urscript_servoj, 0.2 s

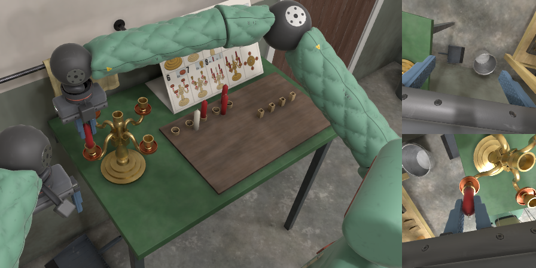R joints 122 -2 -102 77 -57 86 78, 706 286 259, 0 -2 -100, -6 -100 2, 18. L joints 158 79 -125 123 117 -110 45, 499 471 298, 0 0 -100, 0 100 0, 110. Torso joints 445. Base. Camera 21 532 1019, 50 -46 -74, -62 -79 7
servoj([2.1251, -0.0321, -1.7841, 1.3513, -0.9940, 1.5045, 1.3562]) # right
rq_move(213) # right
servoj([2.7513, 1.3854, -2.1894, 2.1523, 2.0363, -1.9185, 0.7843]) # left
rq_move(0) # left
set_torso([0.445])
set_base([0.000, 0.000, 0.0000])

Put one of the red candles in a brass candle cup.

servoj([2.1241, -0.0326, -1.7899, 1.3560, -0.9993, 1.5040, 1.3579]) # right
rq_move(235) # right
set_base([0.000, 0.000, 0.0001])
